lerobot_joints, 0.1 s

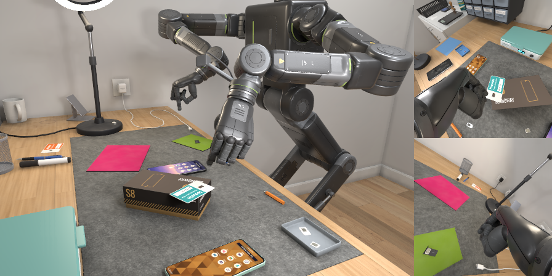R joints 95 16 -117 127 -142 99 -43, 395 -46 112, 20 1 -98, 93 -30 19, 0, tips 21 44 80, 18 48 125, 6 44 74, -10 40 66, -22 39 60. L joints 36 69 -35 100 45 -75 96, 506 465 118, 24 -30 -92, -43 -89 17, 0, tips 21 -44 81, 17 -48 124, 6 -43 75, -10 -40 67, -22 -39 60. Torso joints 279. Camera 765 1015 377, -39 -86 -32, -91 41 1
{"right_j1.pos": 95.4, "right_j2.pos": 15.7, "right_j3.pos": -117.2, "right_j4.pos": 126.7, "right_j5.pos": -141.7, "right_j6.pos": 99.0, "right_j7.pos": -43.2, "right_grip.pos": 0, "right_thumb_x.pos": 20.8, "right_thumb_y.pos": 44.1, "right_thumb_z.pos": 80.4, "right_index_x.pos": 17.7, "right_index_y.pos": 47.7, "right_index_z.pos": 124.5, "right_middle_x.pos": 6.0, "right_middle_y.pos": 43.7, "right_middle_z.pos": 74.4, "right_ring_x.pos": -9.9, "right_ring_y.pos": 40.3, "right_ring_z.pos": 65.9, "right_little_x.pos": -22.1, "right_little_y.pos": 38.9, "right_little_z.pos": 60.0, "left_j1.pos": 36.4, "left_j2.pos": 68.7, "left_j3.pos": -34.7, "left_j4.pos": 99.5, "left_j5.pos": 45.4, "left_j6.pos": -74.6, "left_j7.pos": 96.3, "left_grip.pos": 0, "left_thumb_x.pos": 21.3, "left_thumb_y.pos": -44.1, "left_thumb_z.pos": 80.5, "left_index_x.pos": 17.2, "left_index_y.pos": -47.8, "left_index_z.pos": 124.4, "left_middle_x.pos": 5.8, "left_middle_y.pos": -43.2, "left_middle_z.pos": 74.5, "left_ring_x.pos": -10.3, "left_ring_y.pos": -39.9, "left_ring_z.pos": 66.6, "left_little_x.pos": -22.3, "left_little_y.pos": -38.8, "left_little_z.pos": 59.9, "t1.pos": 279.5}

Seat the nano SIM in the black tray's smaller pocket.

{"right_j1.pos": 95.4, "right_j2.pos": 15.7, "right_j3.pos": -117.2, "right_j4.pos": 126.7, "right_j5.pos": -141.7, "right_j6.pos": 99.0, "right_j7.pos": -43.2, "right_grip.pos": 0, "right_thumb_x.pos": 20.6, "right_thumb_y.pos": 43.7, "right_thumb_z.pos": 79.9, "right_index_x.pos": 17.3, "right_index_y.pos": 48.2, "right_index_z.pos": 124.3, "right_middle_x.pos": 5.9, "right_middle_y.pos": 43.9, "right_middle_z.pos": 74.6, "right_ring_x.pos": -10.0, "right_ring_y.pos": 39.7, "right_ring_z.pos": 66.5, "right_little_x.pos": -21.6, "right_little_y.pos": 38.2, "right_little_z.pos": 60.6, "left_j1.pos": 36.4, "left_j2.pos": 68.3, "left_j3.pos": -37.0, "left_j4.pos": 102.2, "left_j5.pos": 37.1, "left_j6.pos": -73.3, "left_j7.pos": 94.0, "left_grip.pos": 0, "left_thumb_x.pos": 21.5, "left_thumb_y.pos": -44.4, "left_thumb_z.pos": 80.4, "left_index_x.pos": 17.1, "left_index_y.pos": -47.7, "left_index_z.pos": 125.0, "left_middle_x.pos": 5.8, "left_middle_y.pos": -43.1, "left_middle_z.pos": 74.4, "left_ring_x.pos": -10.3, "left_ring_y.pos": -39.9, "left_ring_z.pos": 66.5, "left_little_x.pos": -22.2, "left_little_y.pos": -38.8, "left_little_z.pos": 59.8, "t1.pos": 279.5}
